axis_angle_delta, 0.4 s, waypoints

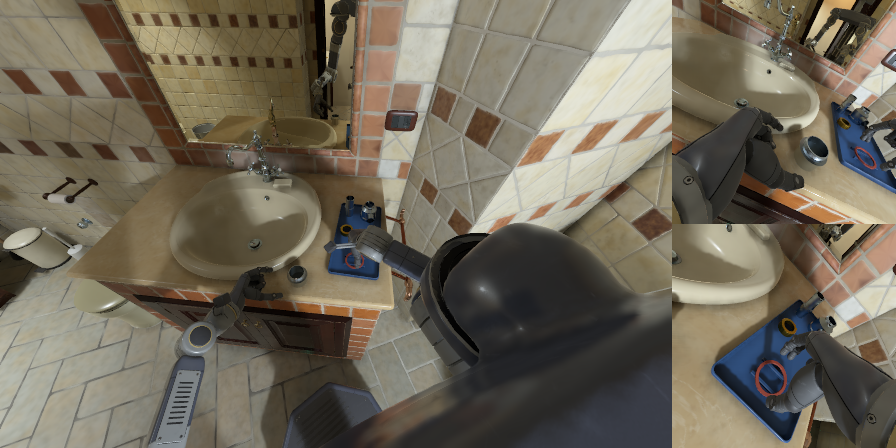R 408 -337 49, 0 0 -100, 87 -49 0, 69, tips 15 5 125, 24 88 125, 6 89 126, -10 41 66, -21 39 60. L 467 -72 52, -11 -86 -50, -99 13 0, 55, tips 15 1 125, 15 -94 125, 7 -44 74, -10 -40 66, -22 -39 60. Base. Head -35 48. Camera 98 -46 671, 55 -38 -75, -57 -82 0

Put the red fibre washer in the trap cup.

right position: 0.0 0.0 -3.0; rotation: 0.12 0.17 0.98 0.4; thumb: 0.0 0.0 0.0; index: 0.0 0.1 0.0; middle: 0.0 0.0 0.0; little: 0.0 0.0 0.0
left position: 0.0 0.0 0.0; gripper: 5.5; thumb: 0.0 0.0 0.0; index: 0.0 -0.1 0.0; middle: 0.0 0.0 0.0; little: 0.0 0.0 0.0
base: 0.0 0.0 0.0
